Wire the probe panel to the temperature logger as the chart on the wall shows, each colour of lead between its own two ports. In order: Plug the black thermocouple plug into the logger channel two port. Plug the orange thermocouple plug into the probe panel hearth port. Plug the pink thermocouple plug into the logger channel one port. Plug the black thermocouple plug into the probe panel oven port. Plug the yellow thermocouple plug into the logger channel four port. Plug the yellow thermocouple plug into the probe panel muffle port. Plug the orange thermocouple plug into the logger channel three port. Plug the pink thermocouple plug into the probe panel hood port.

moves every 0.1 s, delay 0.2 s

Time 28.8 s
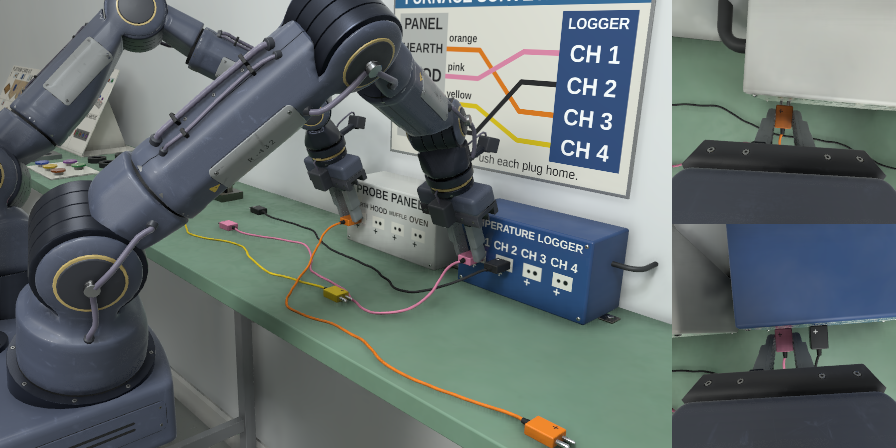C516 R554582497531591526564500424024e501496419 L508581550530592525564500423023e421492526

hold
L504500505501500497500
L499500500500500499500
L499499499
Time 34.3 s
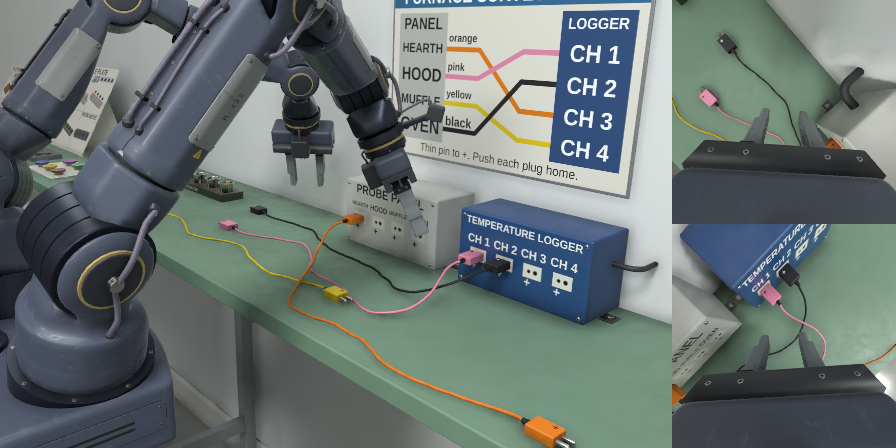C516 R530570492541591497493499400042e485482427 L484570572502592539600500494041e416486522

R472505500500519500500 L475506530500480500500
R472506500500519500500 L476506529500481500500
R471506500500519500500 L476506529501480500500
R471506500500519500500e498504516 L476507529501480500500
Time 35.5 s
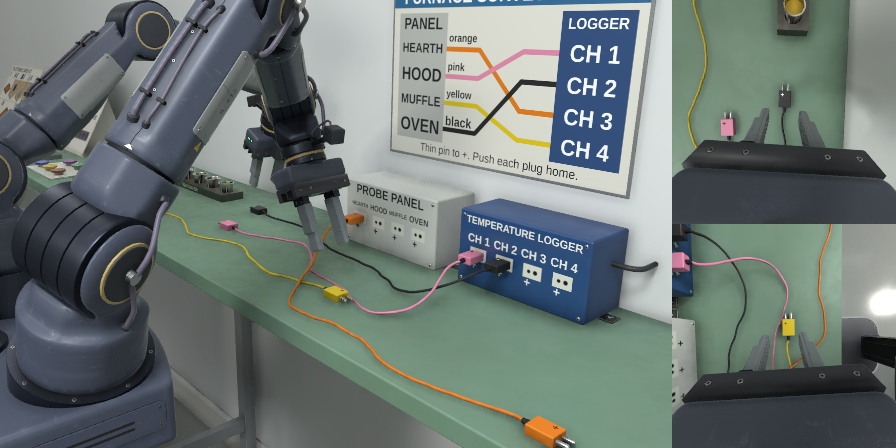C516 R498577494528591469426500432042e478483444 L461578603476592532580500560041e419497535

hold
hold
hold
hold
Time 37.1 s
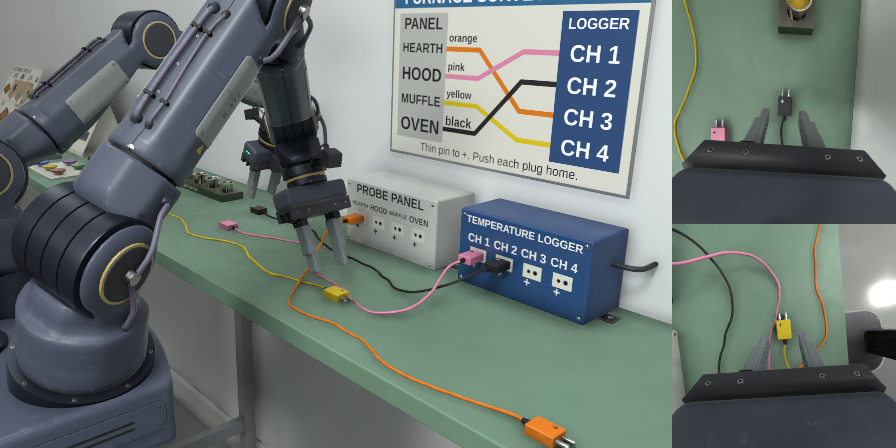C516 R498586491525591468422500437042e480486446 L459586606475591532579500562041e421501538

R502511495e507506501 L496511503
R501507497 L498506501
hold
L499499499
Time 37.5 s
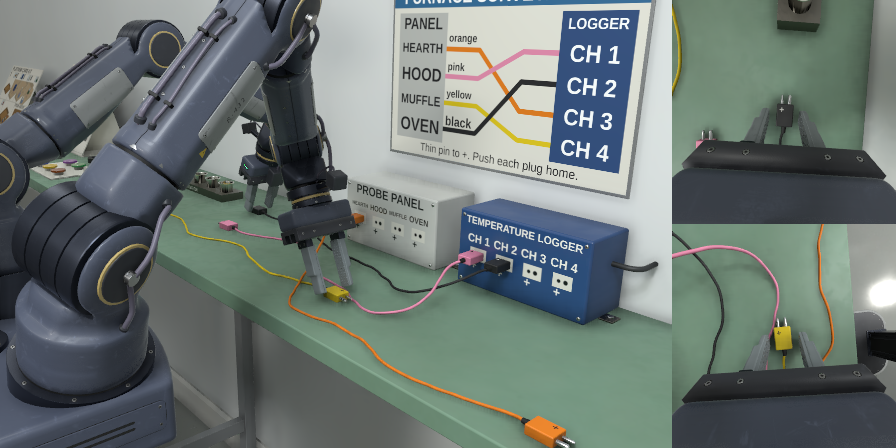C516 R500593489525591468422500438042e482488448 L457593608475591532578500562041e422505540

R500499499500501500460 L499498499500499500460
R500499499500501500460 L499499500500499500460
R500499499500500500460 L499499500500500500460
R499499499
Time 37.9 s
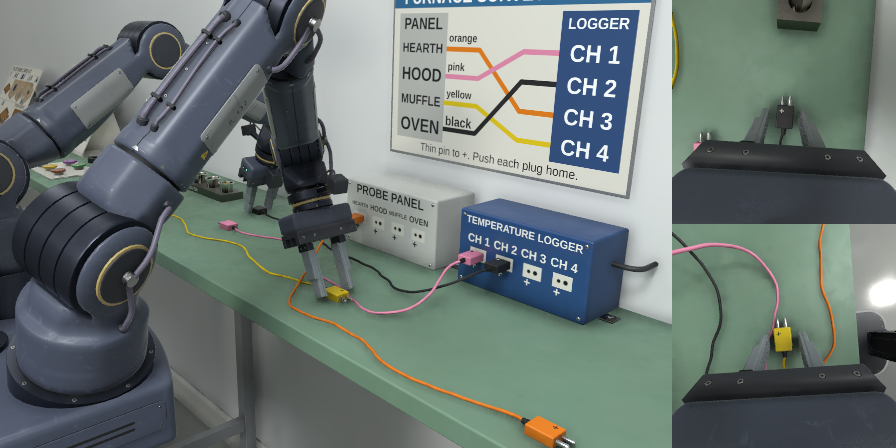C516 R500594488525591468422500438042e483489448 L457594609474591532578500562041e422505540

R499499499500500500474 L500499498500500500472
hold
hold
hold
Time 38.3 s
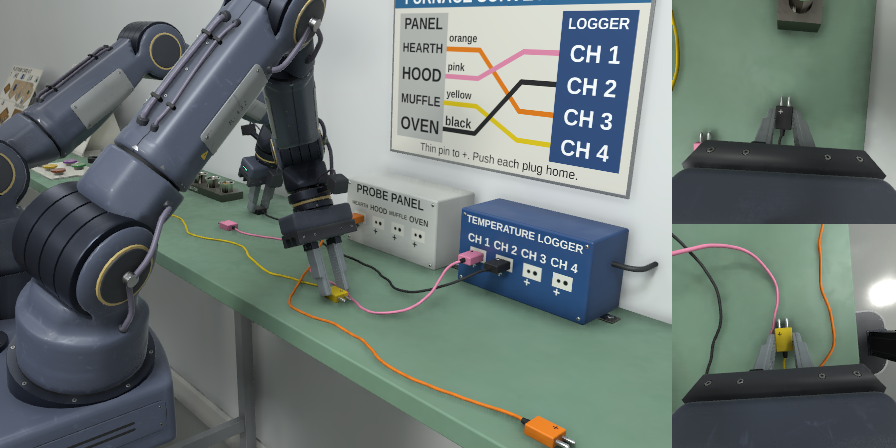C516 R500594488525591468422500438024e483489448 L457594609474591532578500562023e422505540

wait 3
R502490498500498500500 L501489497500502500500
R506479496500495500500 L503478493500504500500
R512473492501489500500 L510467483500510500500
R519473489500484500500 L516465473500515500500
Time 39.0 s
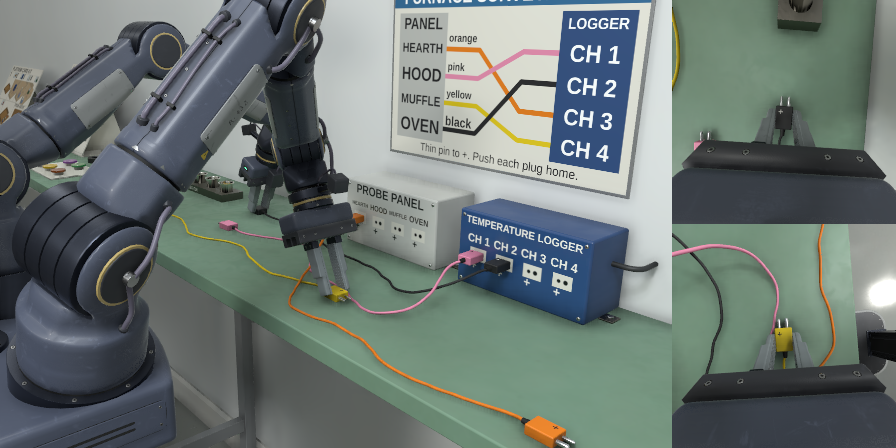C516 R501593488525591468422500437024e483488447 L457593608474591532579501562023e422504540

R524475487500481500500 L522469464500518500500
R526479486500481500500 L526479459500518500500
R528484485500481500500 L529488456500519500500
R530489484500481499500 L528495455500519500500
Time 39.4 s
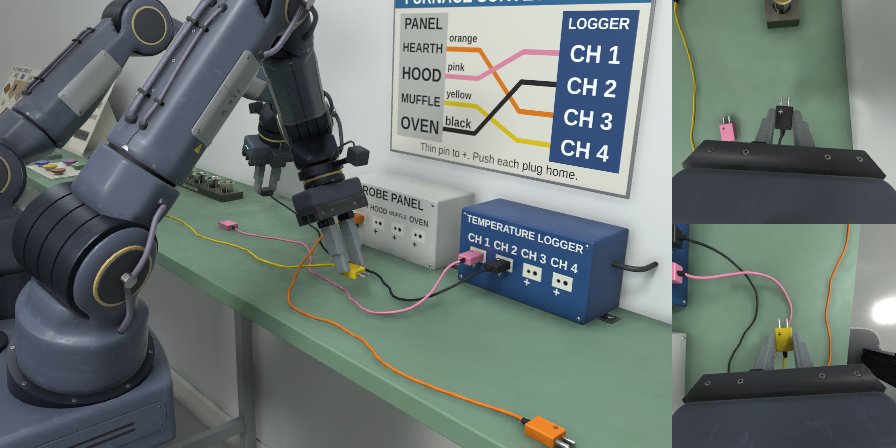C516 R509581484532592476439500420024e481481433 L465579596482591537590500543023e418492530

R532494484500481499500 L529498453500519500500e501491484
R533497483500480499500 L530498451500518500500
R533498482500480500500 L530498452500518500500
R533497482500480500500 L529499452499519500500
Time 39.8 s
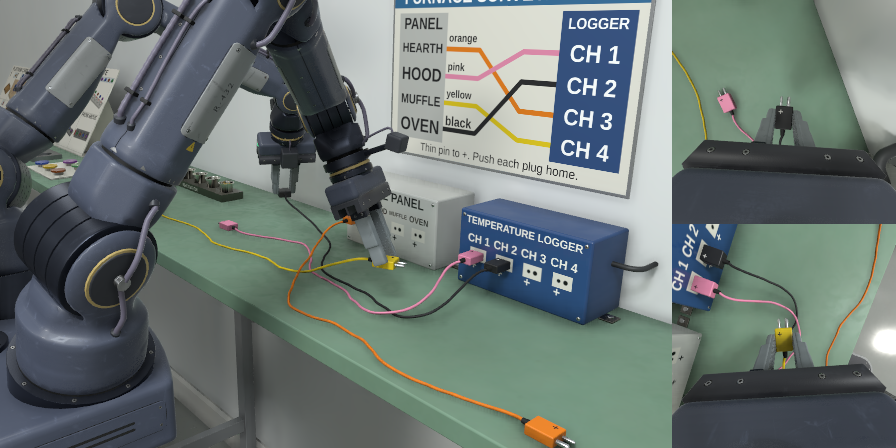C516 R520577479537591484460500408024e482480425 L475577580492591540598500520023e418488524

R533497482500481500500 L529498451499519499500
R532498483500481499500 L528498453500518500500
R532498483500481499500e507505479 L529498452500519500500
R532498483500481500500 L529499452500519500500
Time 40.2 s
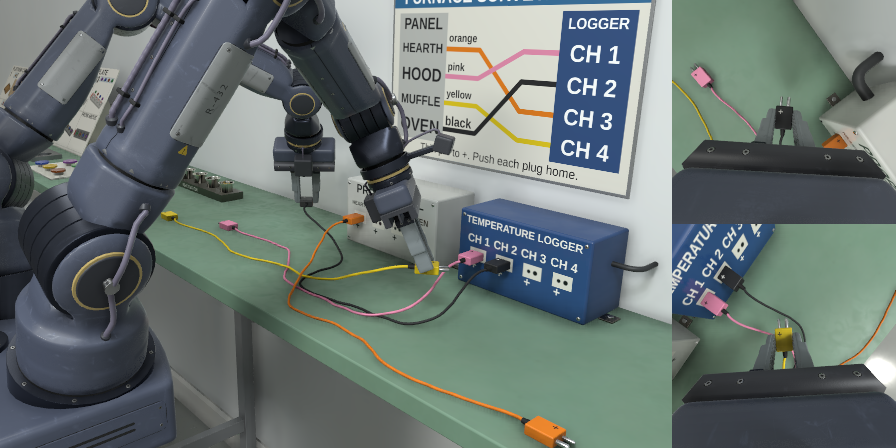C516 R535577471540592495487500401024e483479415 L488576560503591541600500493023e419486517

R532498483500480500500 L530498451500519499500
R532498483500480500500 L530498451500519499500
R531498484500480499500 L529498452499518500500
R531499486500480499500 L529499452499519500500
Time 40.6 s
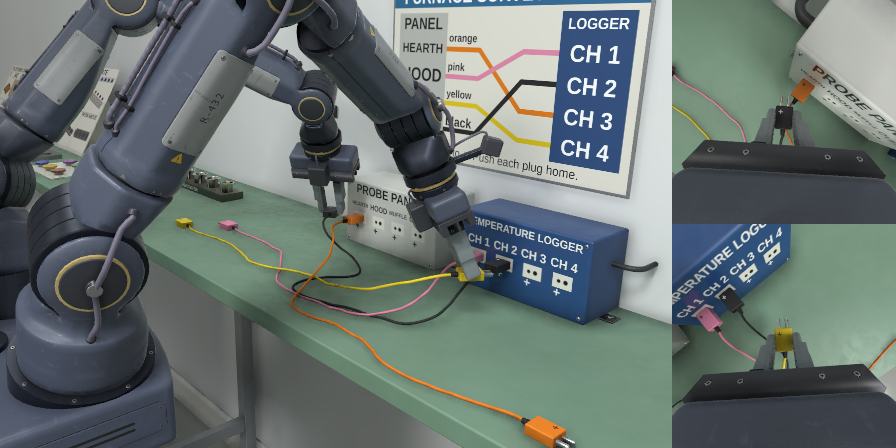C516 R549576464540591506515500401024e485481407 L501576540513591539594500467023e423486510

R528502491500481500500 L529499454500519499500
R525505498500482500500 L529501461500518499500
R522508505500483500500 L529507477500517500500
R519510511500484499500 L527512494500516500500
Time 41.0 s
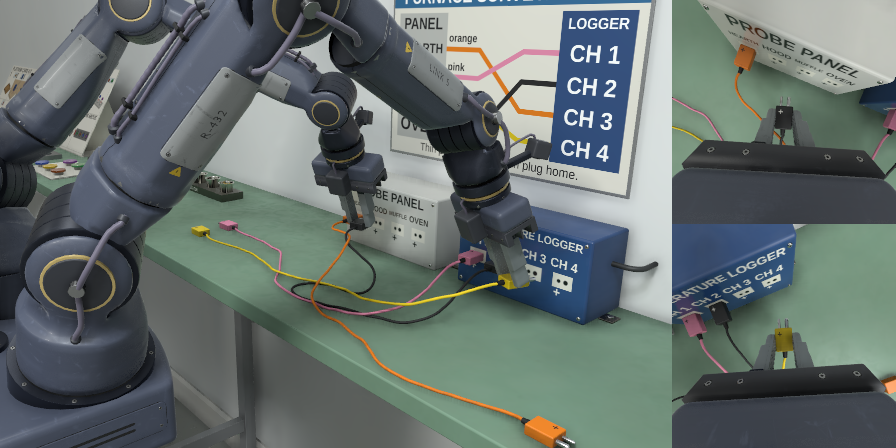C516 R562577459537591517542500409024e490486400 L513576520523591534582500443023e428489505

R514510512500488499500 L521513506500513499500
R510507510500491499500 L515510510500509499500e510516514
R504503505500495500500 L508505507
R501500502 L502502503500502500500
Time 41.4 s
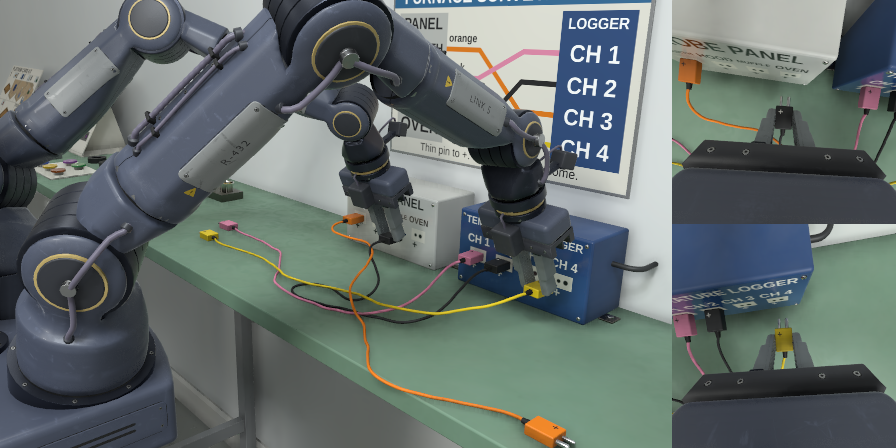C516 R570581462532591525561500420024e498494399 L525580515530591528567500426023e434496505

L499499500
hold
hold
hold
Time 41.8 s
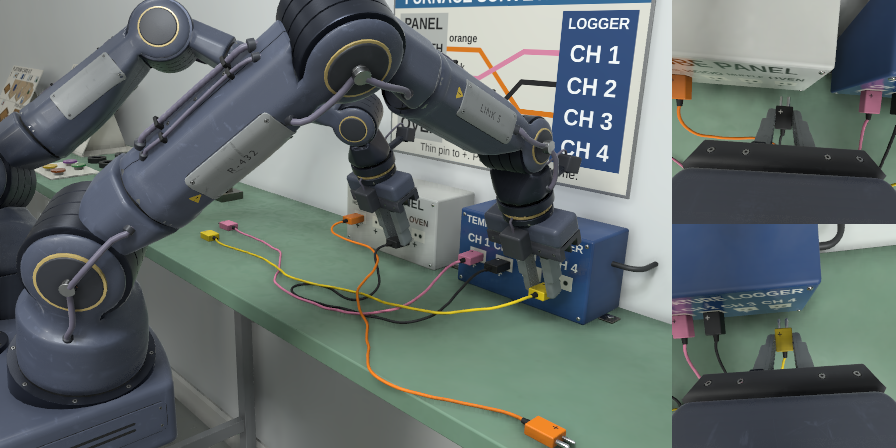C516 R572582463531591526564500423024e500496399 L527582517532591526563500423023e436499508

R498499501 L498499501
hold
hold
L498499501
hold
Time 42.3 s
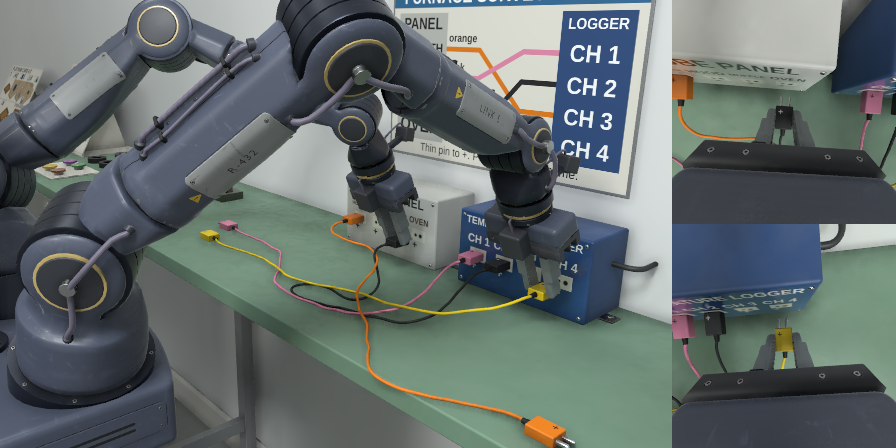C516 R572582463531591526564500423024e500496399 L527582517532591526564500423023e436498508

hold
R503498504 L504499504500499500500
R507497508500499500500 L508499507
R508498509 L509500509
R507498508500500499500 L508499508
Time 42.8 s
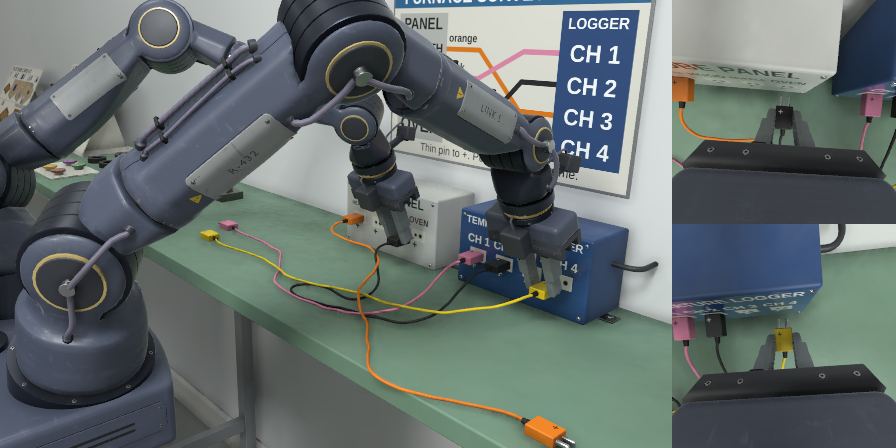C516 R573582464531591526564500423024e501497400 L528581518531591527564500423023e436499508

R507498507 L507499507
R507498507 L507499507500500499500
R508499508501500498500 L508499509501500498500
R509499509502500497500 L508500509502500497500
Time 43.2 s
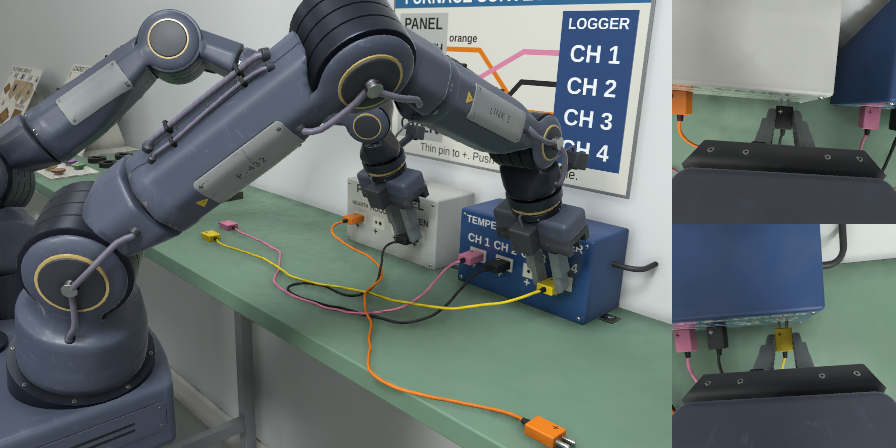C516 R576582467531592526564500423024e504500403 L532582521531591526564500423023e439504509

L507500508
hold
R500499502501500499500 L500499503500500500500
R497498499500500500500 L498499500499500500500
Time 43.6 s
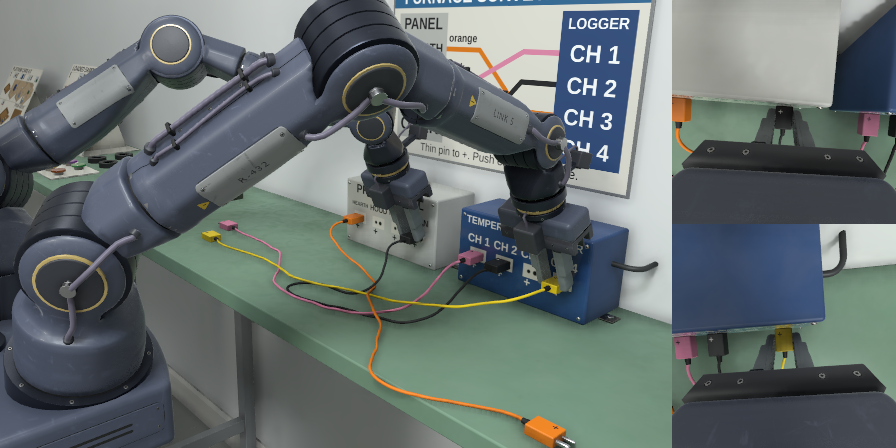C516 R578582469532591527564500423024e505501404 L534582522532591527564500423023e440505509

L497499500
L497499500500499500500
R497498500
hold
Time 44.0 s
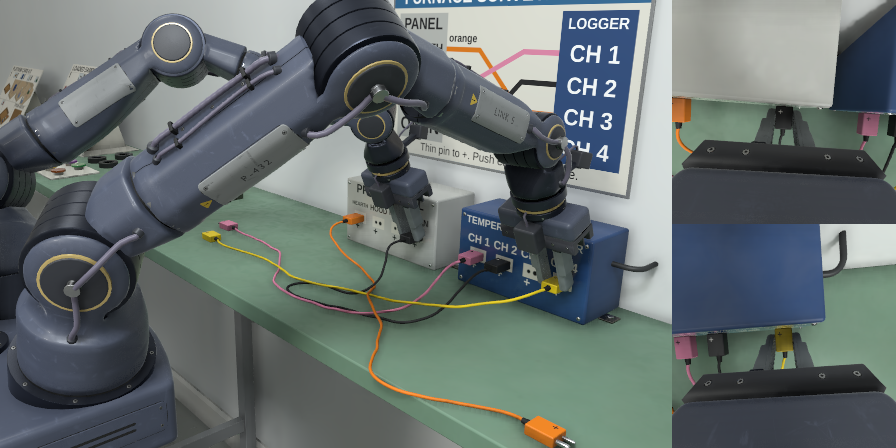C516 R578582469532591526564500423024e504500404 L533582522532591526564499423023e440504510

R497498500500500501514 L498499501500500500514
hold
hold
hold
L498499500
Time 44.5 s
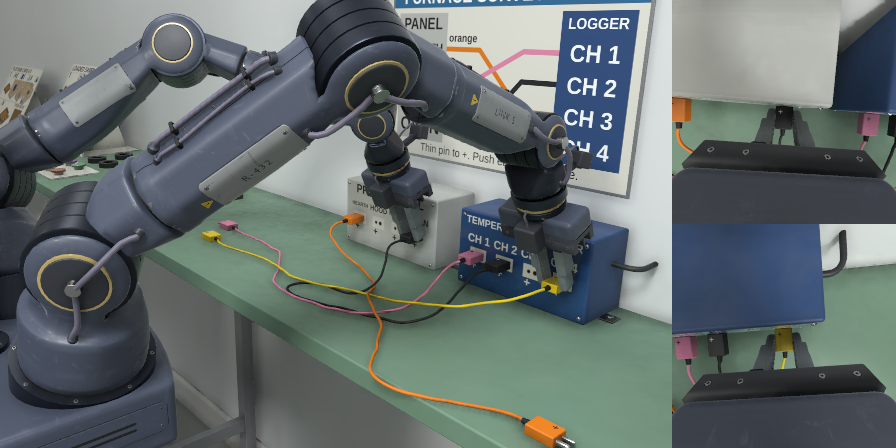C516 R578582469531591526564500423028e504500404 L533582522531591526564500423024e440504510

hold
R499498499 L498498499
R495489497 L495490497500499500500
R491476494 L491479494500498500500
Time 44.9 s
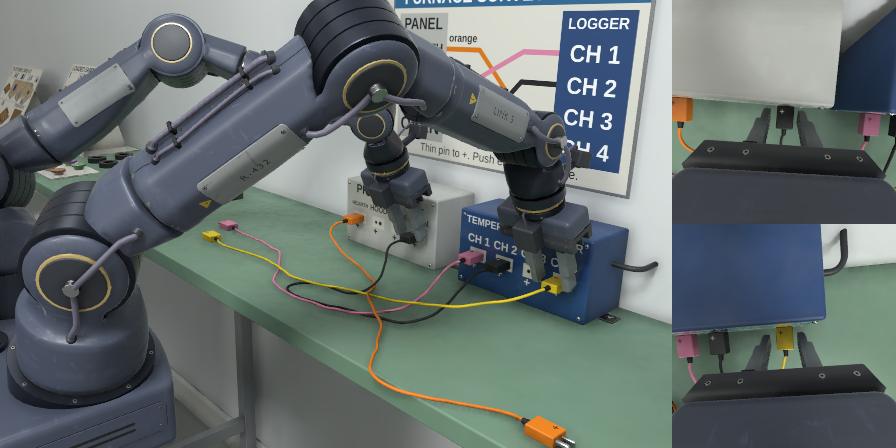C516 R577581468531591526564500423038e504500404 L533581523531591526564500423037e439504510

R486461489e484482487 L484467492500495500500
R482452486500500499504e478478484 L476462493500490500504
R481448485 L464472502500487500500
R481449486 L453486511500486500500
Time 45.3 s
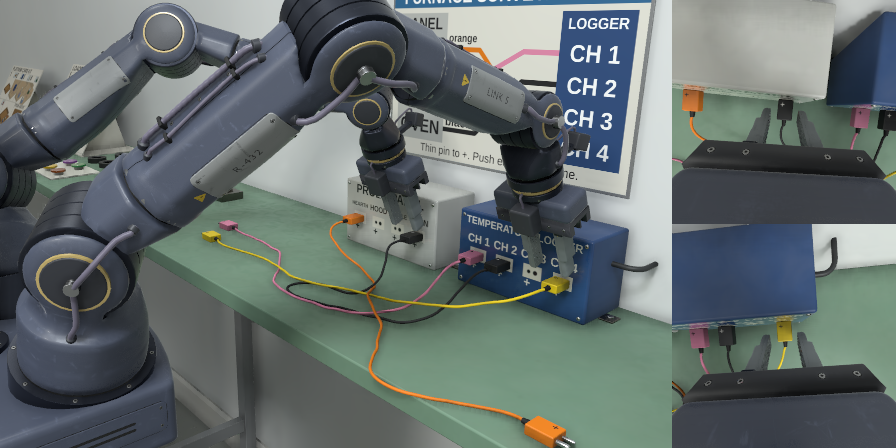C516 R574570465531591526564500423038e497493399 L529572520530591527568500427037e434496507

R485459489 L448499518500487500500
R489472493 L448504520500488500500
R494485496 L448506521500488500500
L448506520500488500500
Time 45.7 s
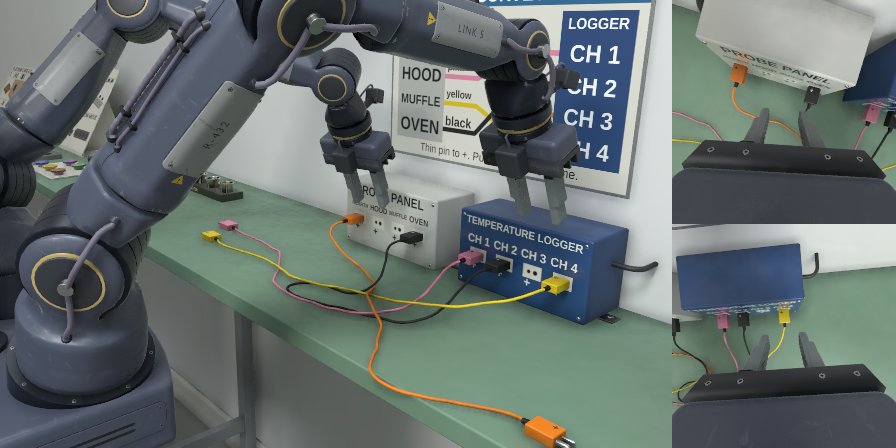C516 R568553460532591527564500423042e489486396 L513567524525591532579499439041e424487508

L449506519500488501500
R499499500 L449507520500488501500e474487507
L447507521500487501500
L447507521500487500500
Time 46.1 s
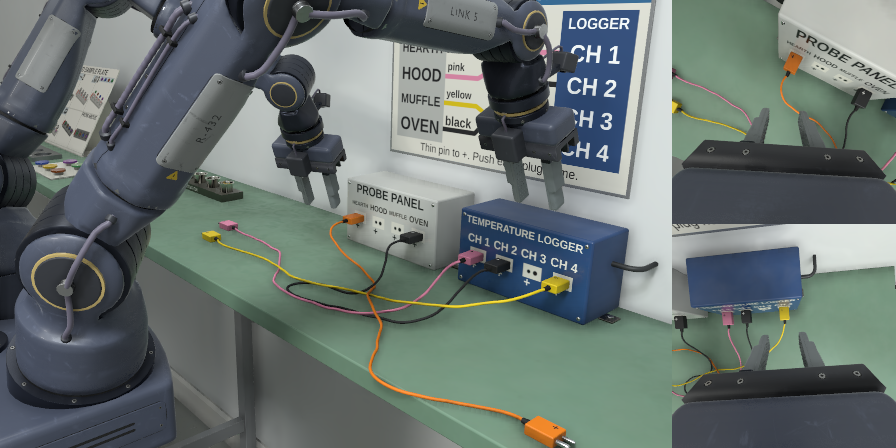C516 R566550459532591527564500423042e487485395 L492570532519591536589499454041e412478509

L448506520500488500500
L448506520500488500500
L447506520500488501500
L448507519500488501500
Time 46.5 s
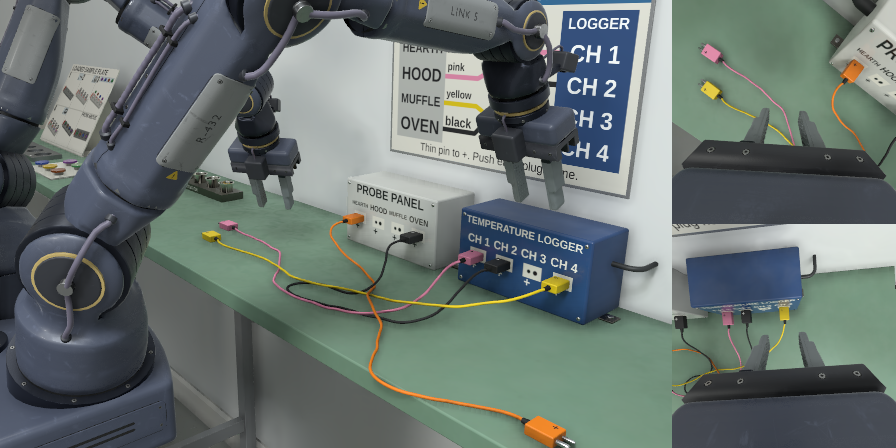C516 R567550459532591527564500423042e487485395 L471573540513591539595499470041e400473512

L450507519500488500500
L452506518500488500500
L462504514500491500500
L473503510500494501500
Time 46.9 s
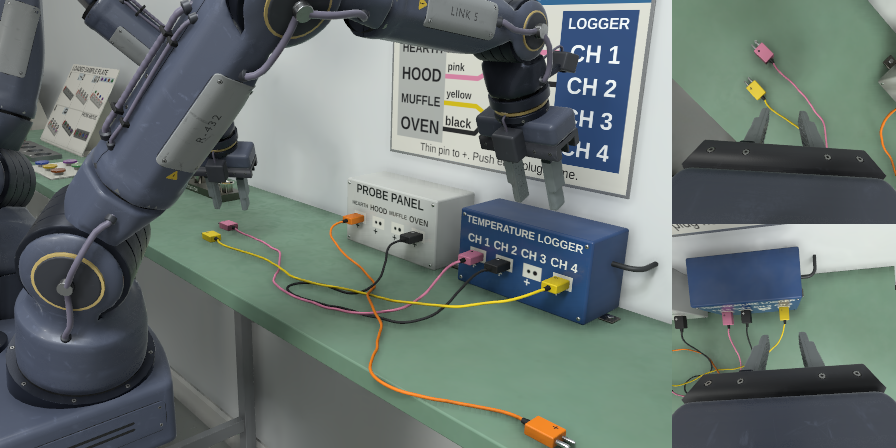C516 R567550459532591527564500423042e487485395 L450576549506591541599500487041e389470513

L487501505500497501500
L495500501
hold
hold
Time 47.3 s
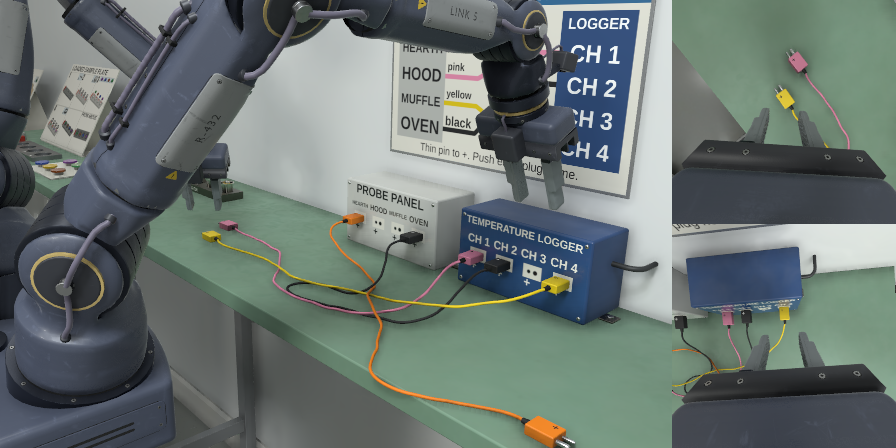C516 R566549459532591526564500423042e487485395 L438577553501591541600500497041e383469514

hold
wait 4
L500501501500496499500
L501502502500492499500
L502503502500487500500
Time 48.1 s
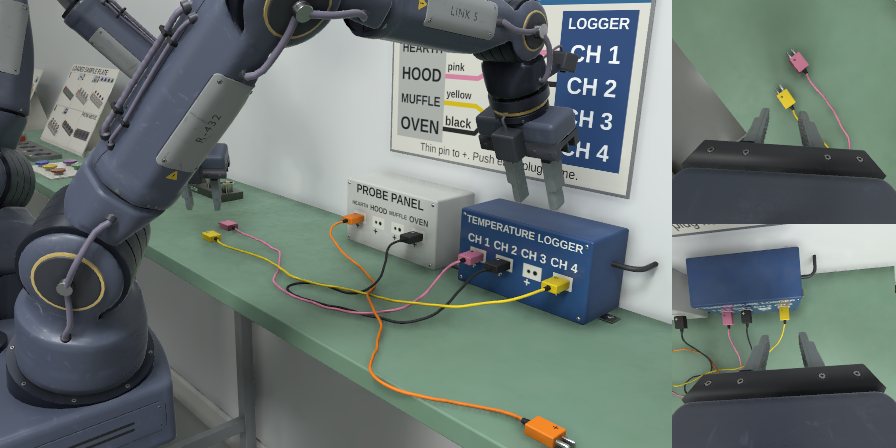C516 R566549459532591526564500423042e487485395 L438578553500591541600500499041e384470514

L502503503500484500500
L503504504500482500500
L502504504500481500500
L502504503500481500500
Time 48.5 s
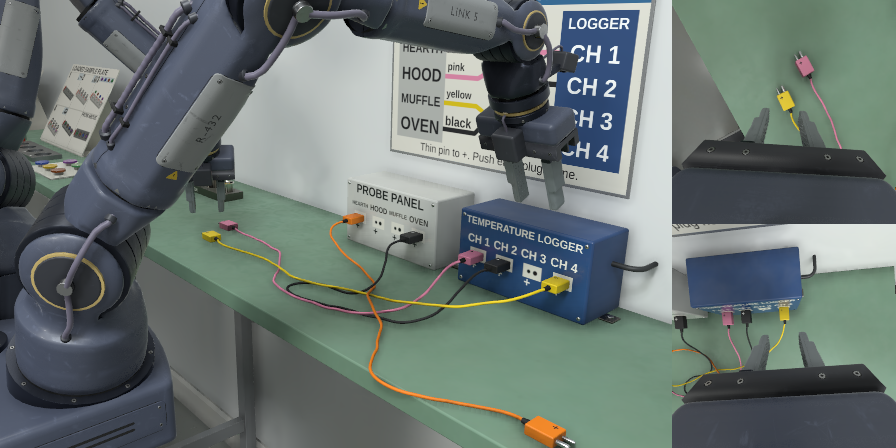C516 R567550459532591526564500423042e487485395 L440579554493591540599500517041e389470514

L502505503500481499500
L502506504500482499500
L502507505500482500500
L500512506500484500500
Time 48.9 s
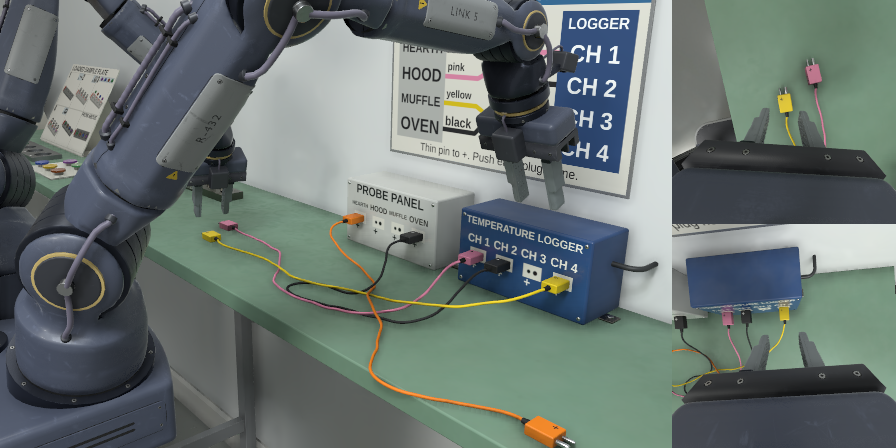C516 R567550459532591526564500423042e487485395 L441582556482591536589499546041e399474514

L498517507500487500500
L495519507500493500500
L494519507
L494516506
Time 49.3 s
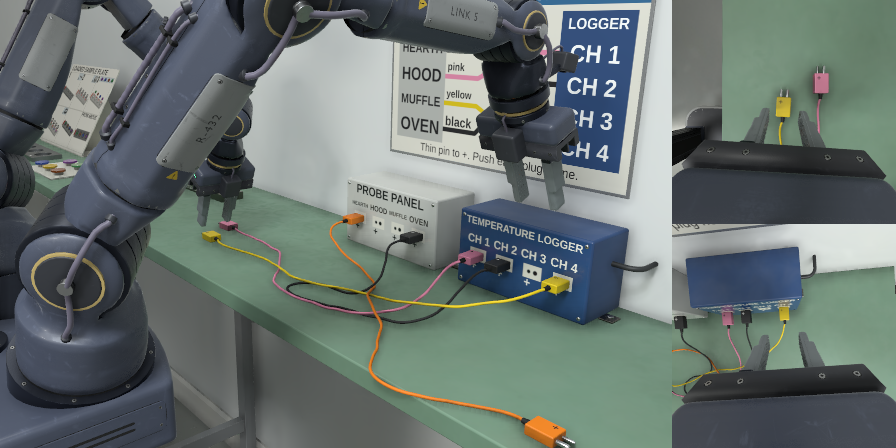C516 R567550459532591526564500423042e487485395 L441587558475591532579500561041e406477515

L495514505
L497508503
hold
L499499500
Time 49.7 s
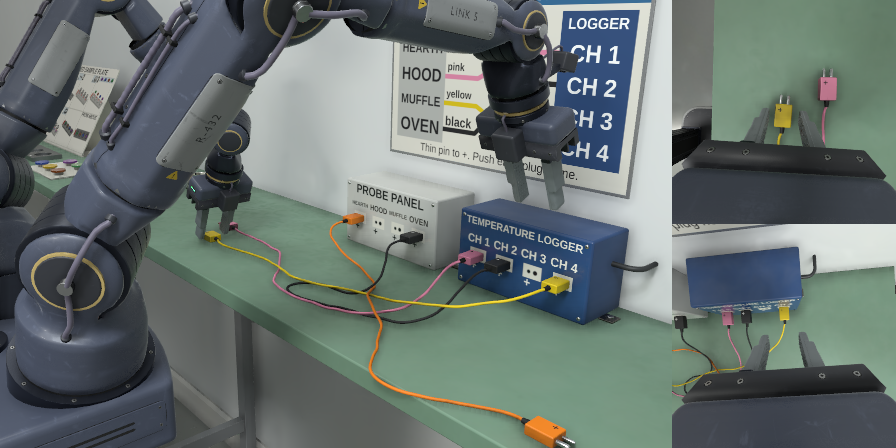C516 R567550459532591527564500423042e487485395 L439594561475591532579500562041e410480517

L499499500500500499460
L499499500500500500460
L499500500500500500460
hold
L498500500500500500472
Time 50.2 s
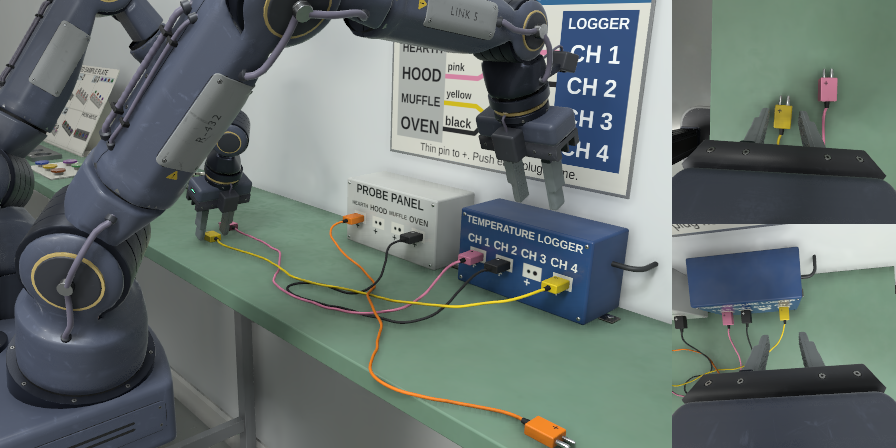C516 R567549459532591526564500423042e487485395 L439594561475591532579500562041e410480517

hold
hold
L499499500
hold
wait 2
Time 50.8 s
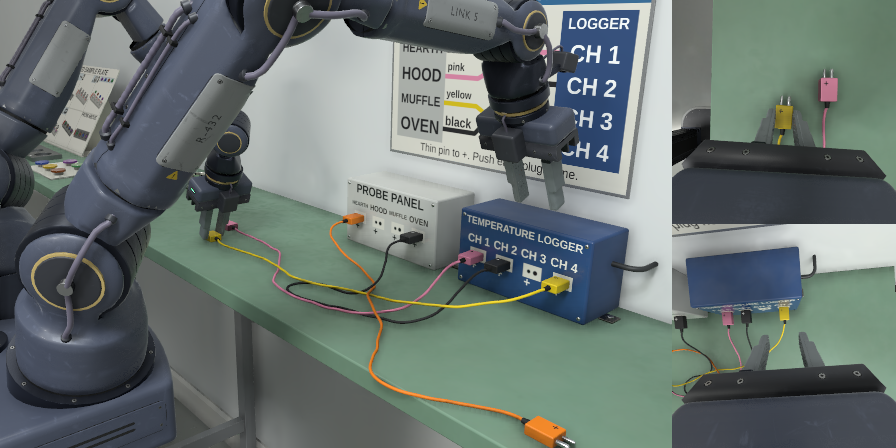C516 R567550459532591526564500423042e487485395 L439594561475591532579500562024e410480517

hold
L502489498500502499500
L506478496500506500500
L514471491500512500500e483490495
L522470488501517500500e484491494
L528473485501519500500
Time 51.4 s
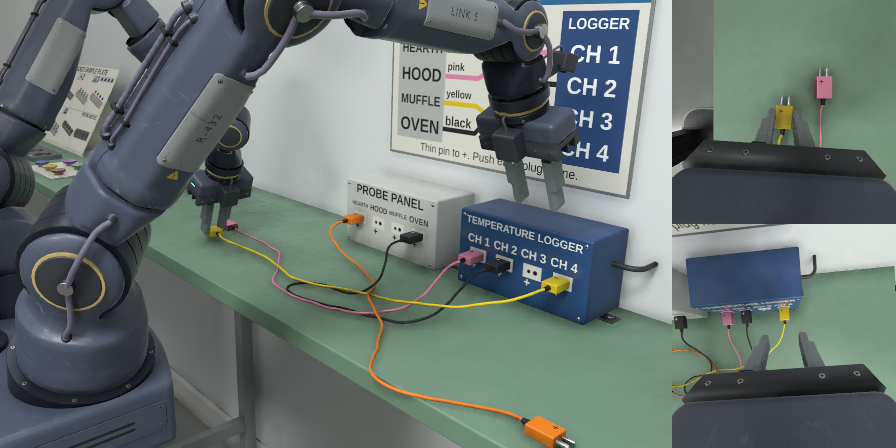C516 R567550459532591526564500423042e487485395 L441589560477592533581500559024e407478516

L531479482500520500500
L534487481500520500500
L537492479500521500500
L539496478500520500500
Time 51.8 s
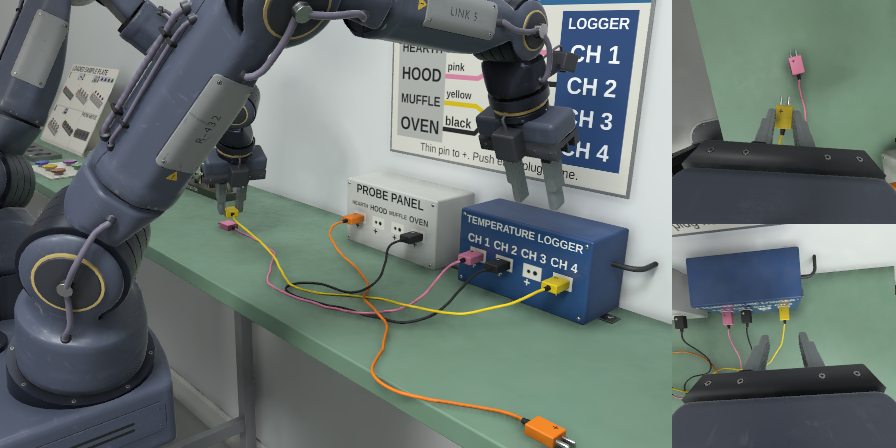C516 R567550459532591526564500423042e487485395 L454578553487591539595500532024e403475513

L539497477500520500500
L538498477500520500500
L539498477500521499500
L538498478500520499500
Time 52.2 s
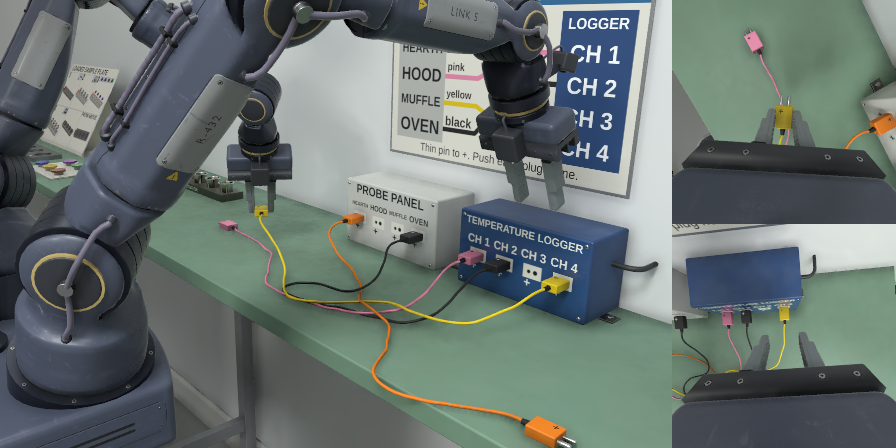C516 R567550459532591526564500423042e487485395 L468577545497591541600500508024e408476511

L539498477500520500500
L538498477500520500500
L539499476500521500500
L539498476500521499500
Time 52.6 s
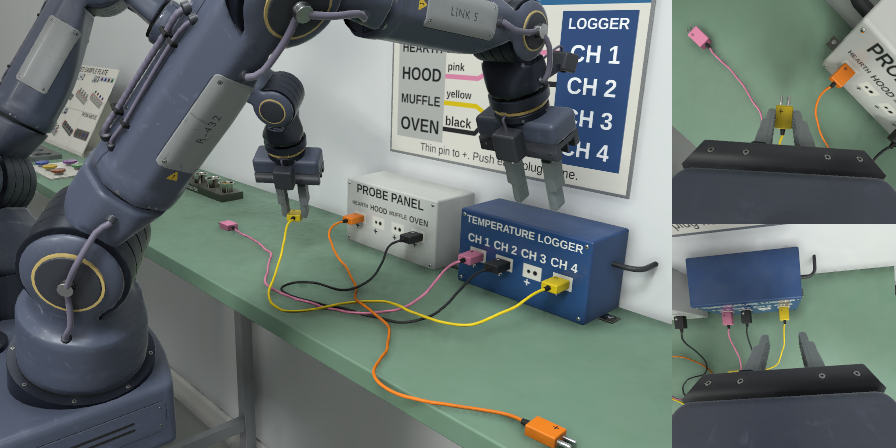C516 R567550459532591526564500423042e487485395 L485576536509591540598500478024e414479509

L539498477499520499500
L536500483499519499500
L534504489500519500500
L531508498500519500500
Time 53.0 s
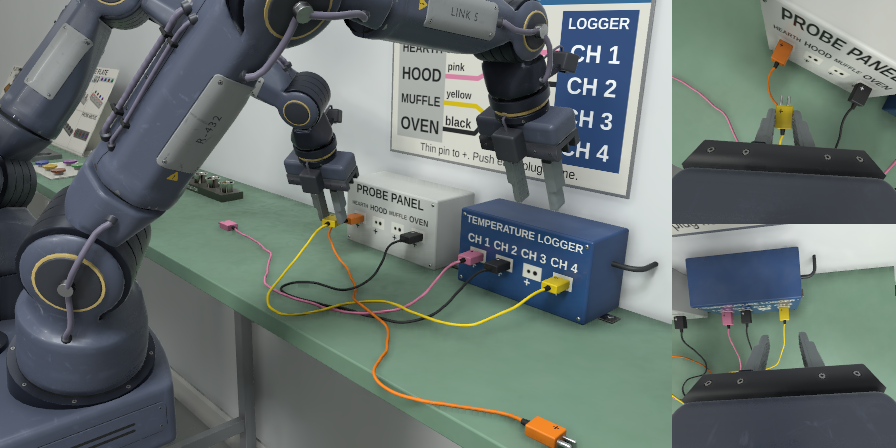C516 R567550459532591527564500423042e487485395 L501576526520591536587500451024e421484508

L527511505500517500500
L520511510500513499500
L514509510500510499500
L506505506500506499500
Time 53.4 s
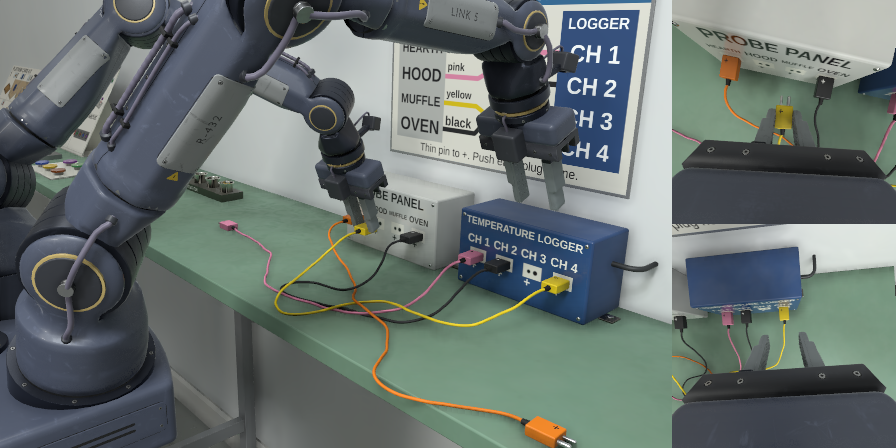C516 R567550459532591527564500423042e487485395 L515579524528592529571501430024e428491511

L501501502
hold
hold
hold
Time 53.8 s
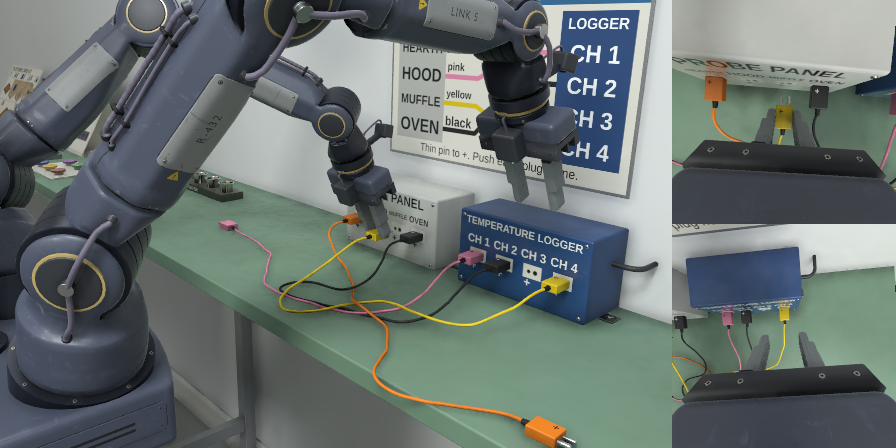C516 R567550459532591527564500423042e487485395 L519581526532591526564500423024e430494514

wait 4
L502499505
L507500509
L508500509
L508499507500500500500
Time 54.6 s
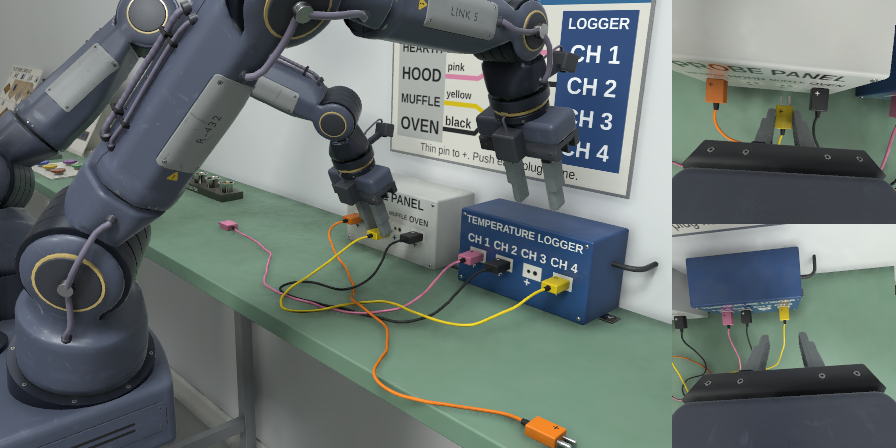C516 R567550459532591527564500423042e487485395 L520581528531591526564500423024e430494515

L507499506
L507499507
L507499509501500498500
L508500509
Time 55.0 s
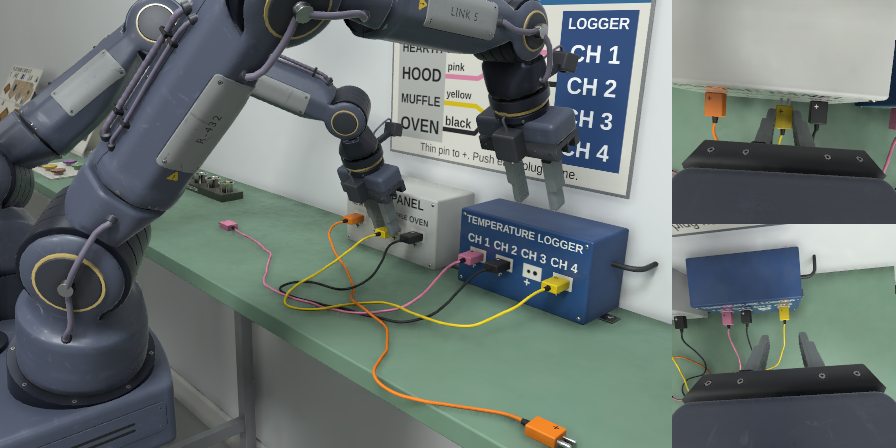C516 R567549459532591527564500423042e487485395 L523582530531592526564500423024e432498516

L507500508502500498500
L505500506
L499499502501500499500
R499499500 L497499500500500500500
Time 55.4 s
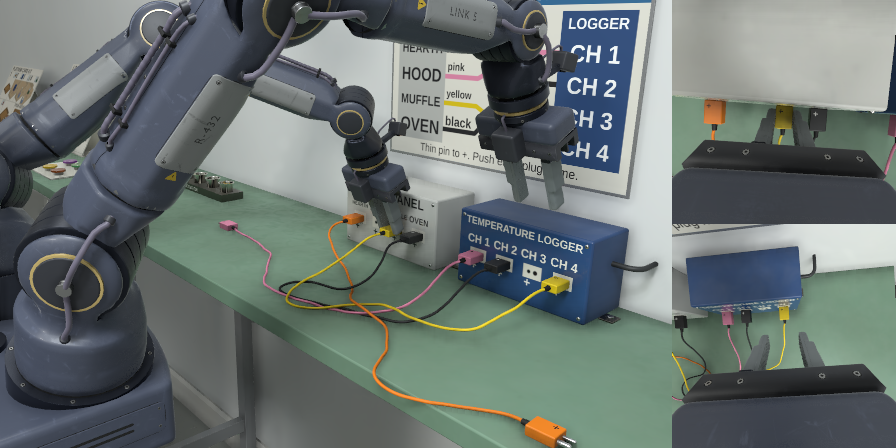C516 R566549459532591527564500423042e487485395 L525582532531591526564500423024e434500516

L496499499
hold
hold
L497499500499499501514
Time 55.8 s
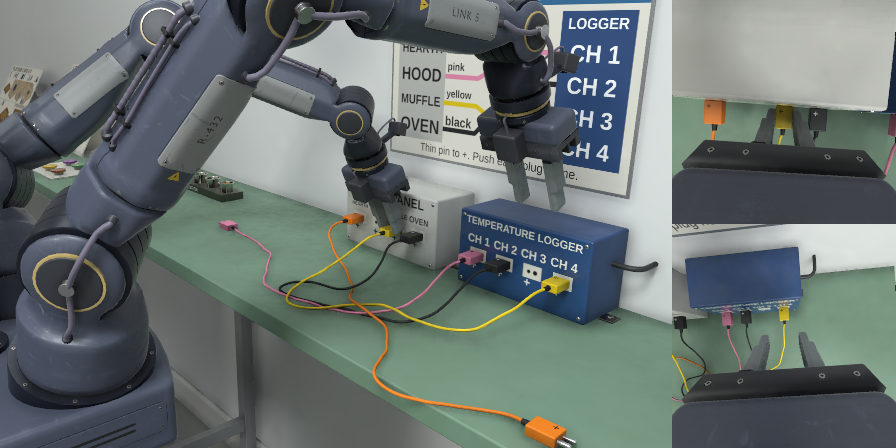C516 R567550459532591526564500423042e487485395 L525582532532591526564500423024e433499516

hold
L497499500500500500500
hold
hold
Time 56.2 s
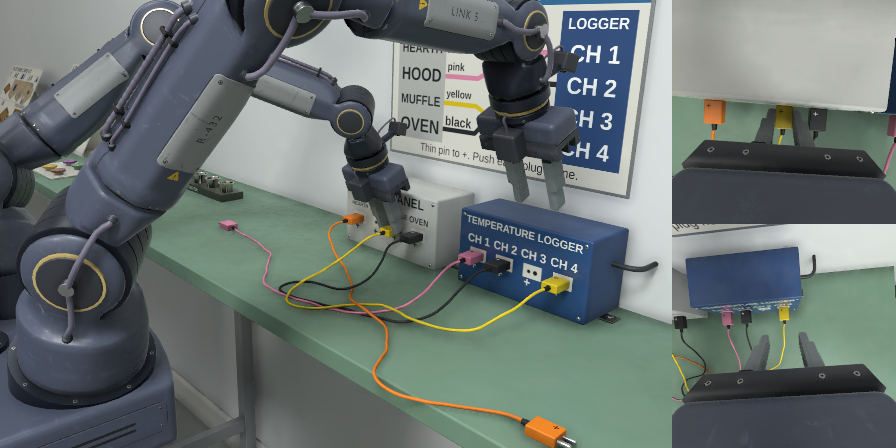C516 R567550459532591527564500423042e487485395 L525582532531592526564500423027e433499516

hold
R499500499 L498498499e500502503
R497501495500504500500 L494488497500499500500e496495501
R496504490500509500500 L490477495500496500500e492489497
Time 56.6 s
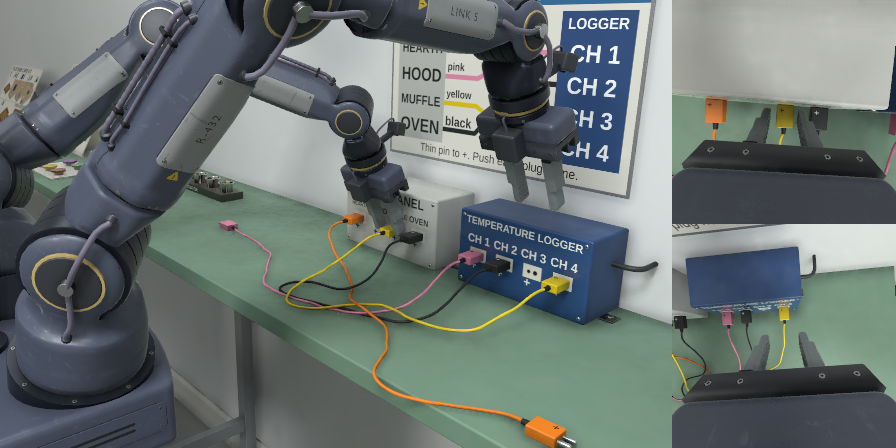C516 R567550459532591527564500423042e487485395 L525582532531591526564500423038e433499516

R494507483500514500500 L486468492500490500500
R493509479500517500500 L481466494500484500504
R492510476500519500500 L473473502500481500500
R492511476500519500500 L467486512500480500500
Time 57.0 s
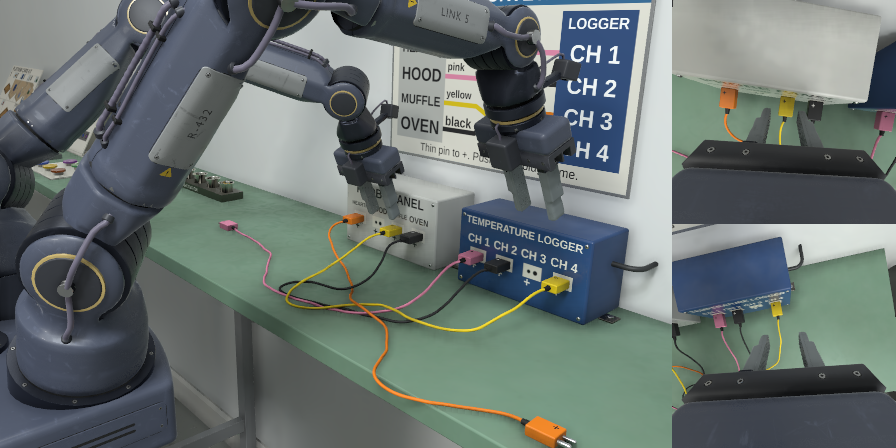C516 R565552454535591522552500415042e484483394 L521572529528591529571500430038e430495515

R492512475500520500500 L461497522500479500500
R492511476499520500500 L459503524500480500500
R491511475499520500500 L457506526500480501500
R491511476500520500500 L457507526500480501500
